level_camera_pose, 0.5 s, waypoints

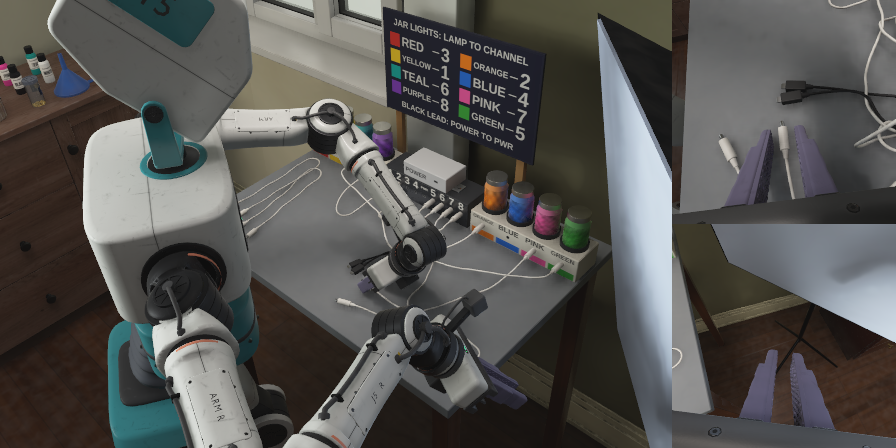R 188 848 632, 62 76 17, 27 0 -96, 17. L -14 1001 1045, -40 77 49, 78 1 62, 26. Base. Camera 1801, -5 62 78, 100 9 0
R547712408562576517527500404017 L497750511460577549578501562026 B500500500

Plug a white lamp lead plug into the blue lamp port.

L496751512460578549578501562000
